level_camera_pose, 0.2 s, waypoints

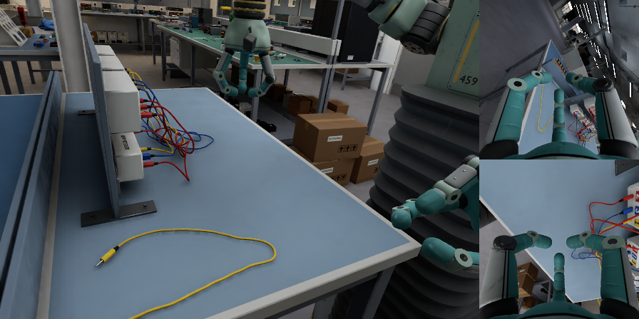R 20 171 637, 0 100 0, -88 0 48, 26, tips 0 -21 132, 18 11 133, -18 11 133. L 188 169 227, -95 10 -31, -10 -99 -3, 27, tips 0 21 147, 19 -11 147, -18 -11 147. Base. Camera 384, 4 46 89, 100 -8 0
R505543409500600500412500548026t500500500i500500500m500500500 L547542307405510469490401497027t500500500i500500500m500500500 B500500500

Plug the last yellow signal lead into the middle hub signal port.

R511547394500600501416500555026
